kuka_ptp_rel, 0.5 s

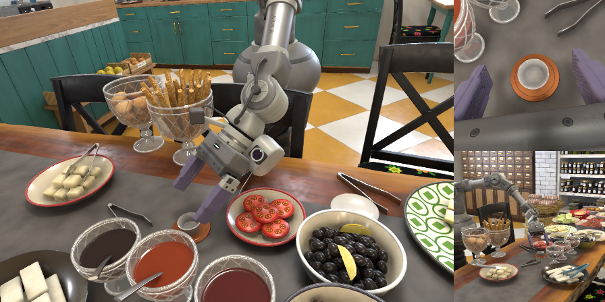R joints -18 72 -14 65 -61 30 -71, 760 -1 75, 55 -49 -67, -67 -74 0, 94. Torso joints 130. Camera 1101 221 427, -78 -33 -54, -34 94 -8

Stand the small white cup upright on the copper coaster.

PTP_REL {A1 5.63, A2 -4.95, A3 8.90, A4 -0.69, A5 6.53, A6 5.22, A7 -13.07}
